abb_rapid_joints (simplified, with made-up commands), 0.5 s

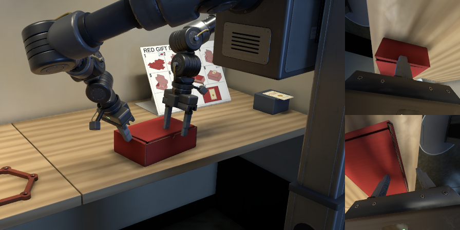R joints 74 8 -109 95 -59 -16 82, 426 -17 97, 0 17 -99, -100 -3 0, 70. L joints 63 33 -94 89 -47 -4 49, 494 127 84, 2 -49 -87, 100 3 0, 0. Torso joints 846. Base. Camera -459 876 590, 67 -66 -33, -69 -72 4
T_ROB_R: MoveAbsJ [74.5,8.2,-109.5,95.3,-59.4,-16.3,82.3], v10, fine, tool0;
T_ROB_R: g_MoveTo 70.2;
T_ROB_L: MoveAbsJ [62.6,33.4,-93.8,89.2,-46.7,-3.9,48.8], v10, fine, tool0;
T_ROB_L: g_MoveTo 0.0;
Set_torso [845.9];
Set_base [0.0,0.0,0.0];

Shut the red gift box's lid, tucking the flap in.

T_ROB_R: MoveAbsJ [73.6,8.0,-109.8,93.8,-58.7,-16.1,81.1], v20, fine, tool0;
T_ROB_R: g_MoveTo 69.8;
T_ROB_L: MoveAbsJ [62.2,32.5,-94.4,87.9,-46.8,-4.5,48.5], v20, fine, tool0;
Set_torso [845.1];
